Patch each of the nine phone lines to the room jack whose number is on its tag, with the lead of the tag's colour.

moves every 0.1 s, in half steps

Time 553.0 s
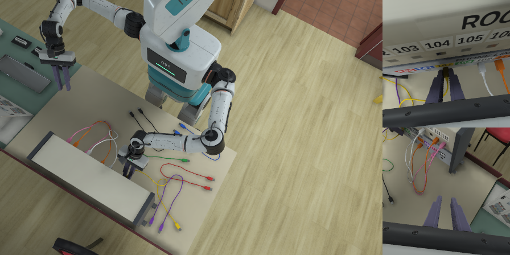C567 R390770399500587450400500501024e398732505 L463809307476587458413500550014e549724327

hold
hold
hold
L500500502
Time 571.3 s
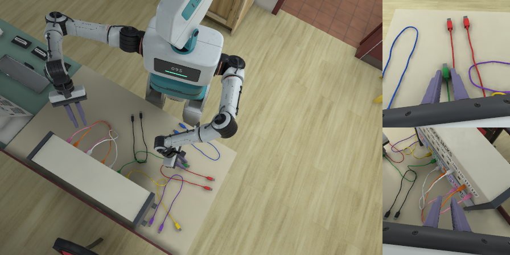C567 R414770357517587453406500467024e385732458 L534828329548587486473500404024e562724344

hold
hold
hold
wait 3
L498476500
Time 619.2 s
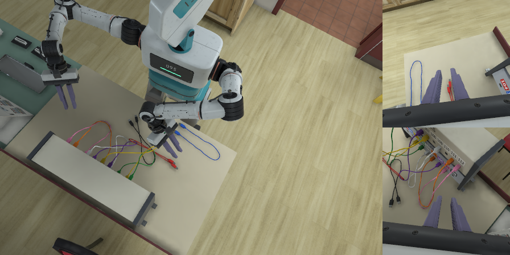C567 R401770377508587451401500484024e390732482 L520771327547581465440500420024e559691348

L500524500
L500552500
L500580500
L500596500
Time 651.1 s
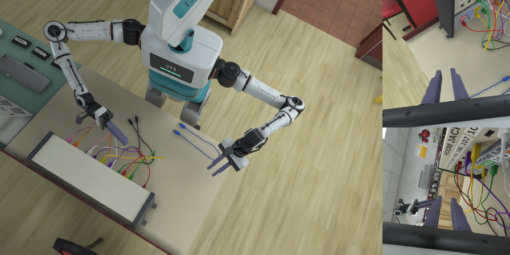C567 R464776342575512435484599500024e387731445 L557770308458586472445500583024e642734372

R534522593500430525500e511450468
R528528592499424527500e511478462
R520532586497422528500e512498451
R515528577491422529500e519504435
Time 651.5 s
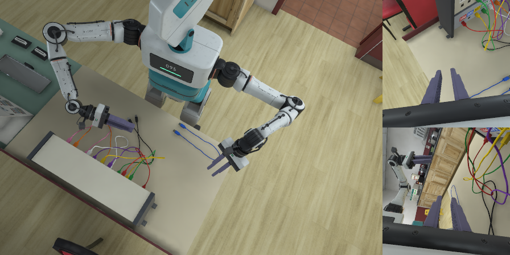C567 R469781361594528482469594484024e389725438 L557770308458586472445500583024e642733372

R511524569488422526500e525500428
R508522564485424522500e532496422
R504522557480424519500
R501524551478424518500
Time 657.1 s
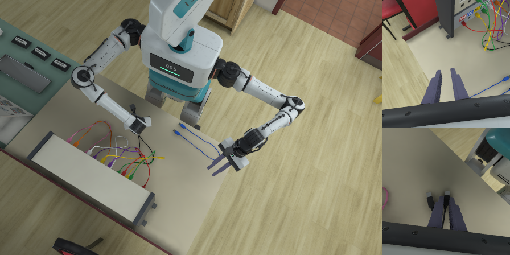C567 R469828392491586550598500518014e419737395 L557770308458586472445500583024e642733372

R495450495498498500500e497464503
R492418492500482500500e500448502
R489398490502464500500e508438500
R486392487500444500500
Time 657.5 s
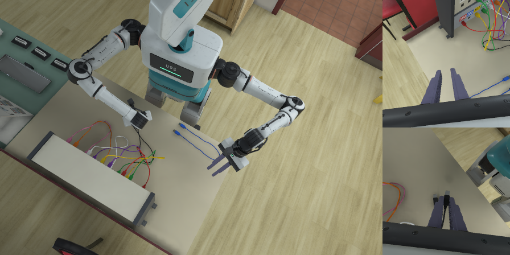C567 R466809389482587546593500536014e419726396 L557771308458586472445500583024e642733372

R483400484500430502500
R477412475502422501500
R472424464502422501500e530430503
R467436453500422502500e532416512
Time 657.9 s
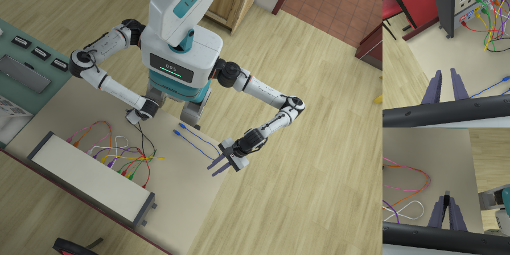C567 R461791383459587529558500581014e424712395 L557770308458586472445500583024e642733372

R465446443500422500500e518426522
R464454439502422500500e498454525
R463458435500422500500
R464462433500422500500
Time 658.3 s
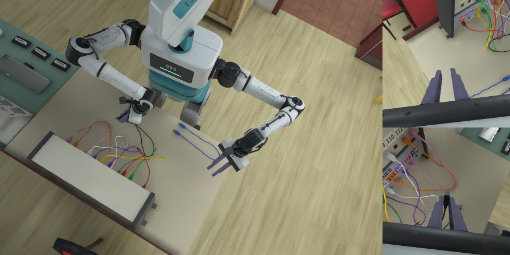C567 R453781369450587501503500600014e424700401 L557770308458586472445500583024e642734372

R464466431500422502500
R463474427500422502500
R461482421500422500500
R460488417500422500500
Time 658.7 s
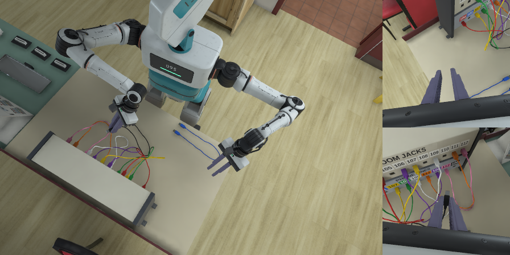C567 R445776353458587474447500585014e414701409 L557770308458586472445500583024e642734372

R458496416500424500500
R460516417498430500500
R465536426498442500500
R471542443500466500500
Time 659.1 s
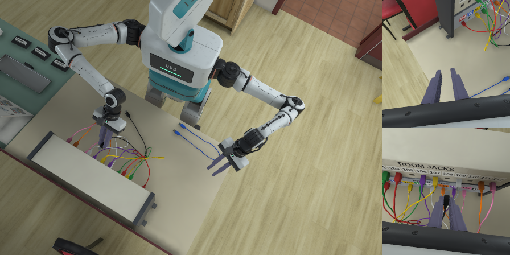C567 R437780336474587457414500552014e403709417 L557770308458586472445500583024e642734372

R480536462500488500500
R491522480
hold
hold
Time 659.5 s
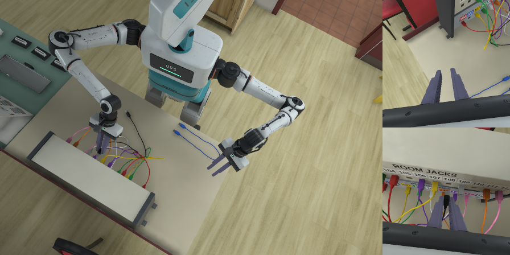C567 R435784332475586456413500550014e402712416 L557770308458586472445500583024e642734372

hold
hold
hold
hold
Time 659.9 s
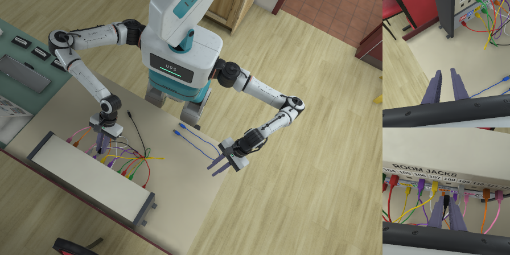C567 R435784332475586456413500550014e402712416 L557770308458586472445500583024e642734372

hold
R493500487
R485498475502500500500
R485498475
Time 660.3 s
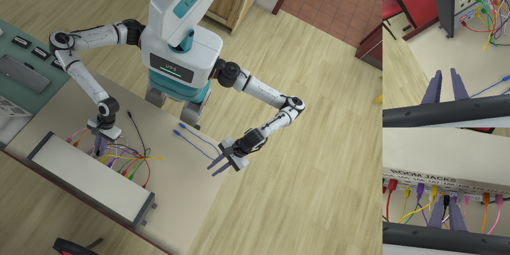C567 R433784329475587457413500550014e403712415 L557770308458586472445500583024e642734372

R489500480
R492500485
R493500487
R493500489
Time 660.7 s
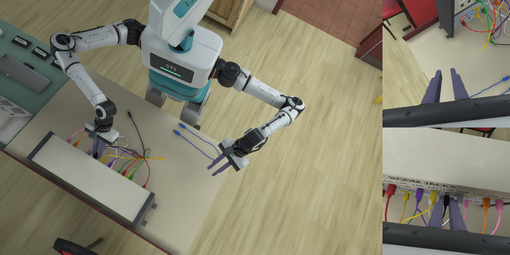C567 R432784326476587458413500550014e404713414 L557770309458586472445500583024e642734372

hold
hold
hold
R493500487
R489502480
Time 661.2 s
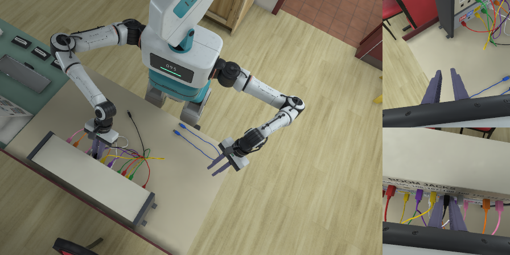C567 R431784326476588458413500550014e404713414 L557770309458586472445500583024e642734372

R485502475496500501500
R482502471
R485502475493500504500
R488502478489500505500
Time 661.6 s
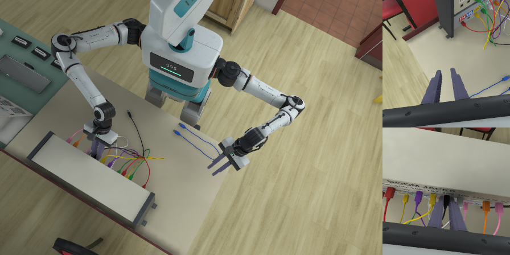C567 R431784325475587457413499550014e404714413 L557770309458586472445500583024e642734372

R493502487492500502500
R500500498500500498500
R500498500
hold
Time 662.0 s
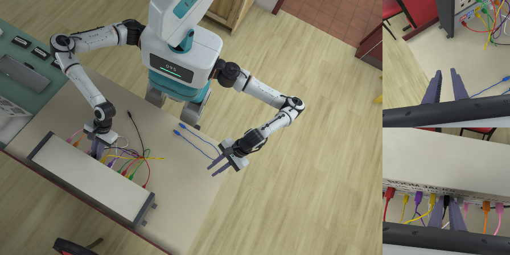C567 R431784325475587457413500550014e404714414 L557770308458586472445500583024e642734372

hold
R500500498500500500510
hold
hold
R500500500
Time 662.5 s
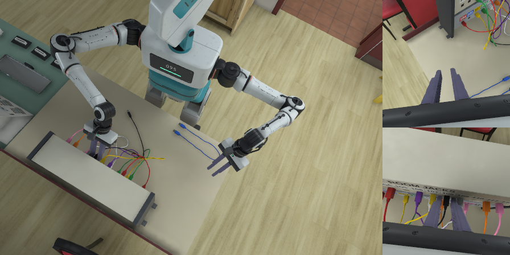C567 R431784324475587457413500550024e404714414 L557770308458586472445500583024e642734372

R503496503
R507476513
R513458528500504500500
R522462554500524500500
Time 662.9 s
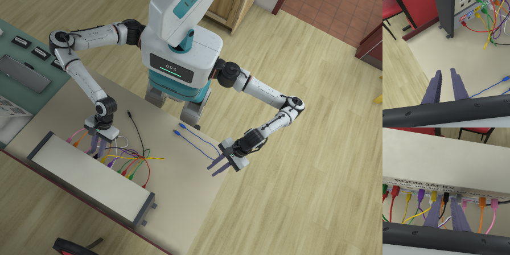C567 R433778329474587457415500553024e403711415 L557770308458586472445500583024e642734372

R528480579498548500500e519462495
R529508590499564502500
R525530591499572504500
R524542585499576504500
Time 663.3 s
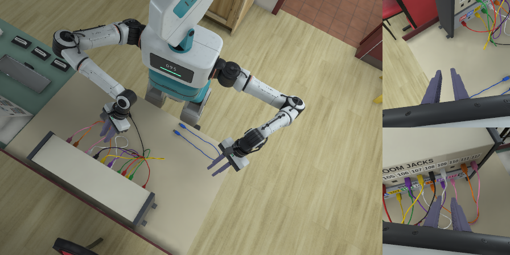C567 R439780348455585473449500586024e409706411 L557770308458586472445500583024e642733372

R523544581499578502500
R522542579500578502500
R522540579501576504500e546502461
R526538576501576504500e545494468
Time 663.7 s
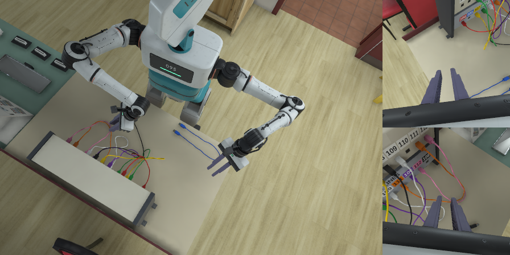C567 R444789365446584502504500600024e419708401 L557771308458586472445500583024e642733372

R527536576501576504500e532508473
R528540578500576502500e515524480
R530542579500576502500
R533544582503576503500
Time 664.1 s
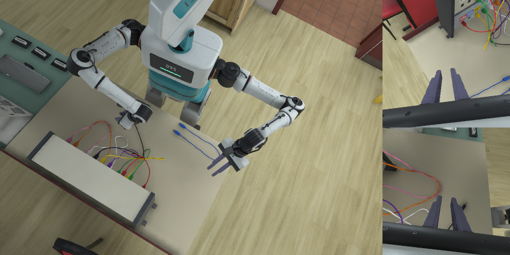C567 R450798382454582532558500582024e423711397 L557770308458586472445500583024e642734372

R537550581503576503500
R536562576502572501500
R531572566502562501500
R519568541502538500500e480554503
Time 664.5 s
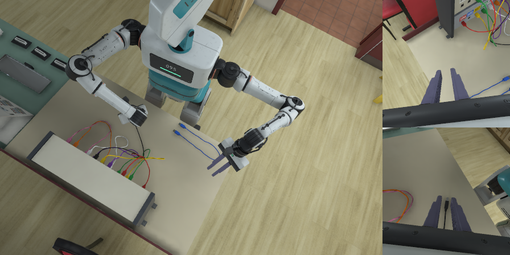C567 R457812398473581553589500545024e419721396 L557770308458586472445500583024e642734372

R507556513
R500532500
hold
R500500498498500500500
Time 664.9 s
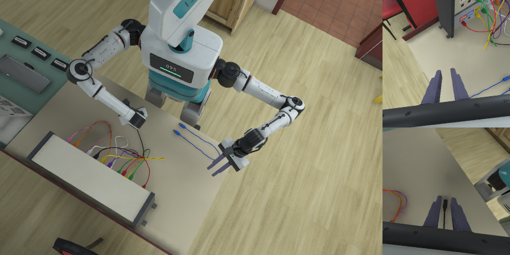C567 R457818398475581553590500543024e418727396 L557770308458586472445500583024e642734372

hold
hold
R502522500500498500500
R502544501500496500500
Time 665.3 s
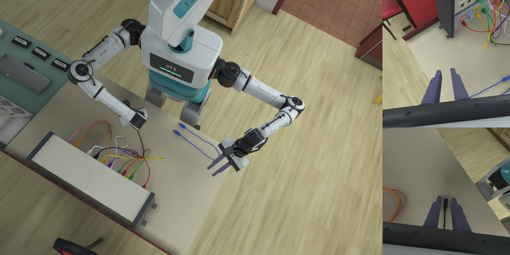C567 R458821398475581553590500543024e418728396 L557770308458586472445500583024e642734372

R502550501
R502542500500498500500
R502526500
hold
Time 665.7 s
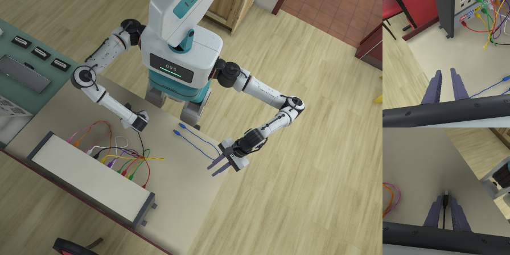C567 R458828398474581553590500544024e420734394 L557770308458586472445500583024e642734372

hold
R500500500500498500476
hold
R500500500500500500500
hold
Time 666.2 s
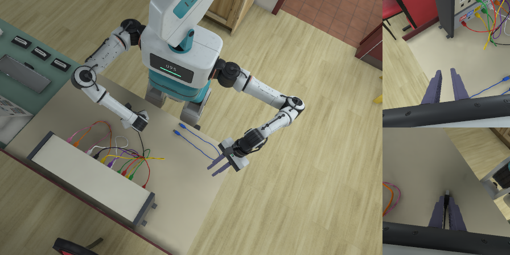C567 R458828398473581553589500545012e421734394 L557770308458586472445500583024e642734372

hold
hold
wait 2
R498476499
R495446497498504500500
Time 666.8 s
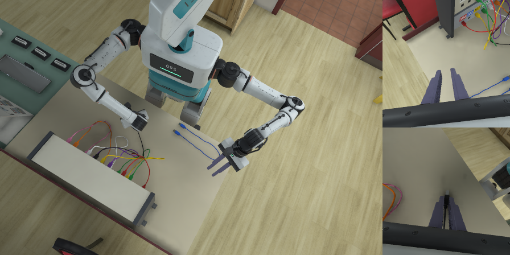C567 R458825398474581552589500545012e420733394 L557771308458586472445500583024e642734372

R495422495497518505500
R493412496497536513500
R495412497497554521500
R498418499496566526500
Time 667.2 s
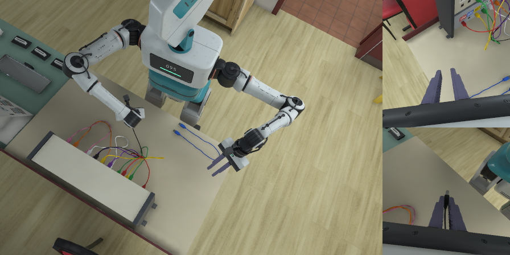C567 R457806397482580557598512514012e415721399 L557770308458586472445500583024e642734372

R497426497499572527500e486450526
R495432497503574528500e488456526
R493436496509574527500e486466526
R492440492513572526500e487472524
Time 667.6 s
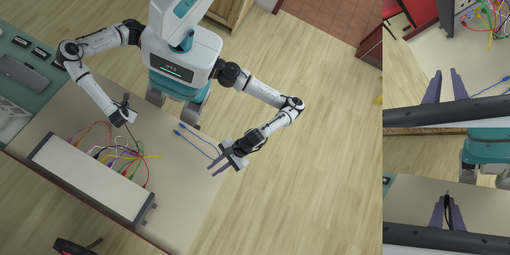C567 R455791396500576564587532462012e412712405 L557770308458586472445500583024e642734372

R489444488515572525500
R484450487516572523500
R479454483519572520500
R476460479523572517500
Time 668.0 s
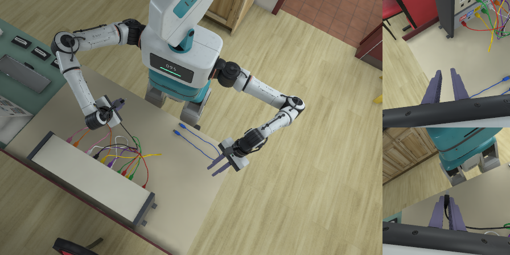C567 R452780393525569568549551429012e408708411 L557770308458586472445500583024e642733372

R475466475526572514500
R472470472528572512500
R472476470527572508500
R471478468528572503500e464530538
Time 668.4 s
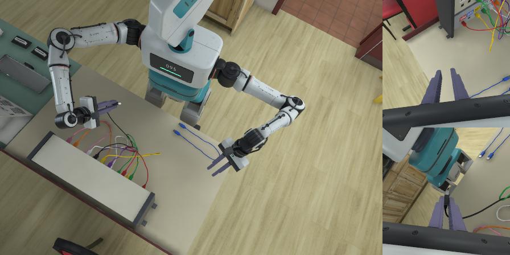C567 R446774386556559558503568427012e403710417 L557771308458586472445500583024e642733372

R469480467529572499500e457546544
R468482463528572495500e461542549
R467482461527572491500e463538557
R465482459524572488500
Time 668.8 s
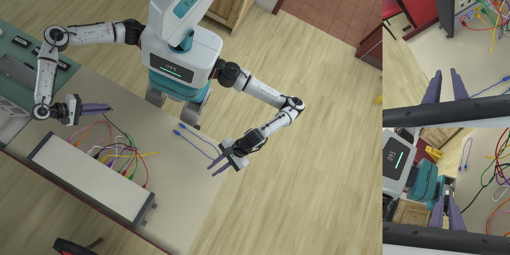C567 R439770378584546530473582450012e394719428 L557770308458586472445500583024e642733372

R457482459523572484500
R448484459520572481500
R441486461517574479500
R433488463515574478500e479530596
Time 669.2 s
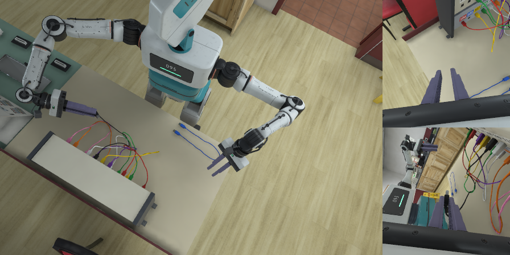C567 R427766369594531485466592481012e388724445 L557771308458586472445500583024e642733372

R425488463512572474500e487534596
R418494463508572473500
R419508459503574472500
R426524459499574471500
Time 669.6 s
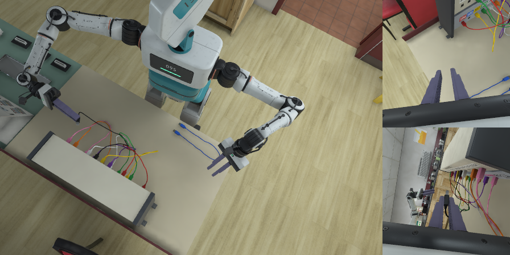C567 R410767361577514438482598500012e386731465 L557770308458586472445500583024e641734372

R441544463495572472500
R455562468492568475500
R470572479494552483500
R482576486498532490500
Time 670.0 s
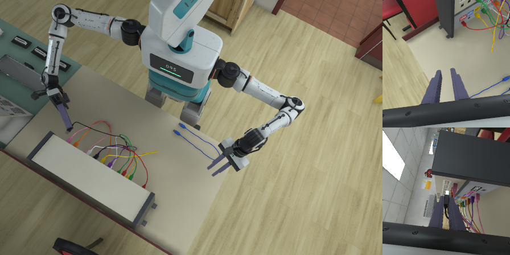C567 R400780355545500411499600500012e388738476 L557770308458586472445500583024e642734372

R493574489499514496500
R499572494
R506566492
R517562487
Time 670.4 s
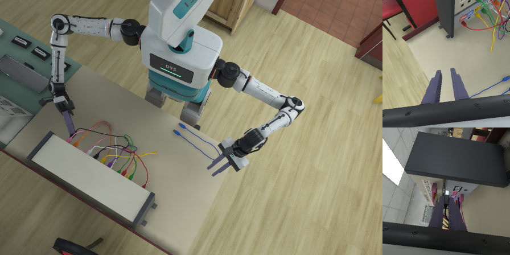C567 R401795353542500409500600500012e387742467 L557770308458586472445500583024e641734372

R528556480
R535552477
R528550480
R515546488
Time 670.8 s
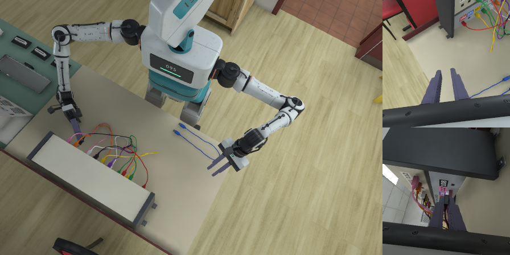C567 R407807349542500409500600500012e387748458 L557770308458586472445500583024e642734372

R505528495
hold
hold
hold
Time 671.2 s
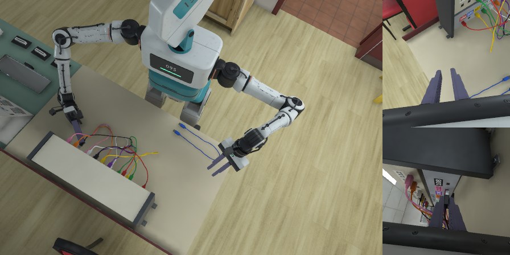C567 R407809349542500409500600500012e387750456 L557770308458586472445500583024e642734372

R493500487
R485500475500498500500
R485500475
R489498482
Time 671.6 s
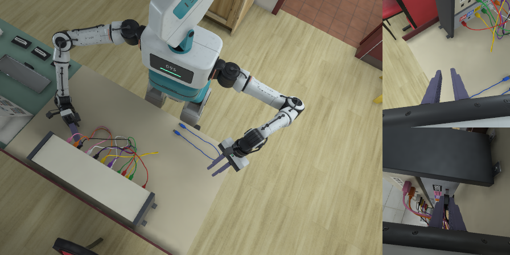C567 R404809344543500410500600500012e388751453 L557771308458586472445500583024e642734372

R492498485
R492500485
hold
hold
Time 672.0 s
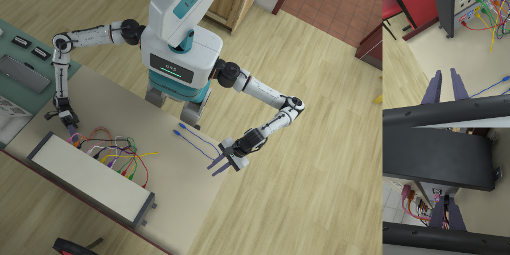C567 R403809343543500410500600500012e388752451 L557770308458586472445500583024e641734372

hold
R495500489
R491500480
R488500476
R487500472
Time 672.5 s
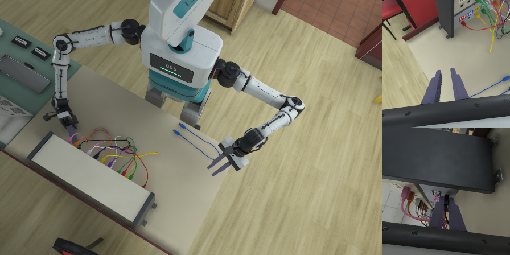C567 R403809342544499410500600499012e388753449 L557770309458586472445500583024e641734372

R487500474502508501500
R490500476502512501500
R495500489500506500500
R498500500500500500500
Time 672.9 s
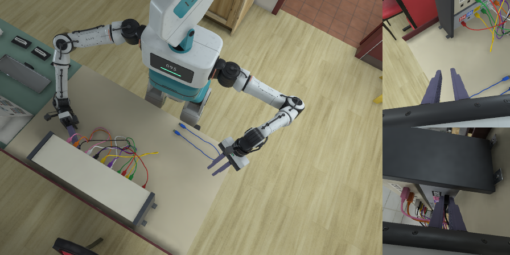C567 R403809341542500409500600500012e388753450 L557770309458586472445500583024e642734372

R500500502500498500500
hold
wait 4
R500502502
hold
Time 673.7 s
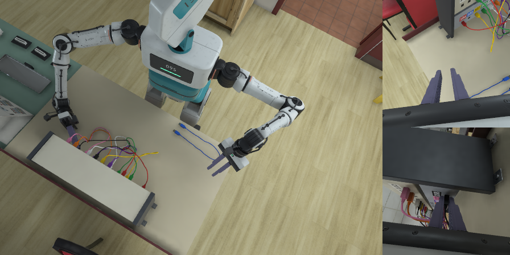C567 R403809341542500409500600500012e388752450 L557770308458586472445500583024e642734372

hold
R500502502500500500512
hold
hold
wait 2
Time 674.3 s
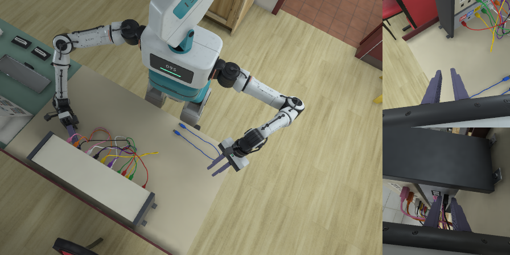C567 R403809341542500409500600500024e388753450 L557770308458586472445500583024e641734372

hold
R495490512
R484478533e494474526
R478462561504494509500e490452558
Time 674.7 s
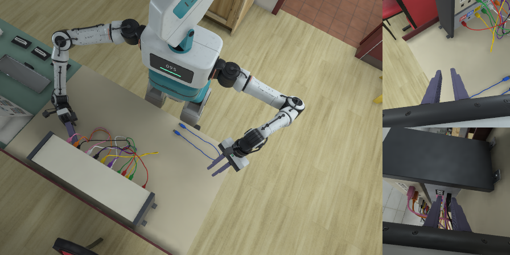C567 R401806346543501410499600500024e388750453 L557770308458586472445500583024e642734372

R482446585512486522500e493438601
R496446590519482532500e499440616
R513452577518478539500
R527462565519476541500
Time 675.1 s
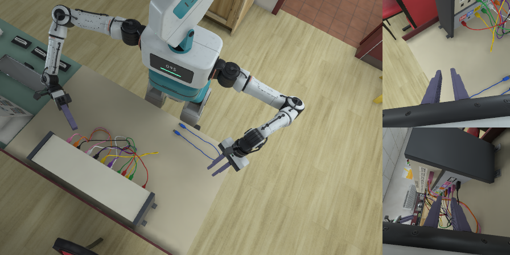C567 R401795364552523418474596511024e388738475 L557771308458586472445500583024e642734372

R528466563517474543500
R529468565516474547500e525498574
R529470565517474549500e526494562 Le500494502
R522476554513478544500e519494543
